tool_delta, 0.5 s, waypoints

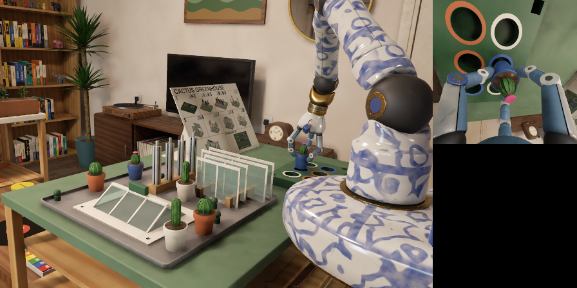R 309 327 1184, -14 98 14, -54 -19 82, 44, tips 0 -30 146, 26 15 146, -26 15 146. Base. Camera 410, 1 25 97, 100 -6 0

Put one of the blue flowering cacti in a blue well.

R500493527500500500485t500519492i477487489m523485488 B500500500
